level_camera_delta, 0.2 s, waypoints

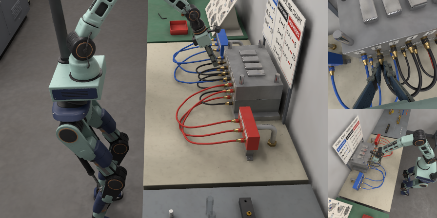R 221 964 1608, 41 91 0, 1 -1 -100, 9. Base. Camera 1095, -2 61 79, 100 3 0

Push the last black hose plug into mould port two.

R510499499500500499491 B500500500
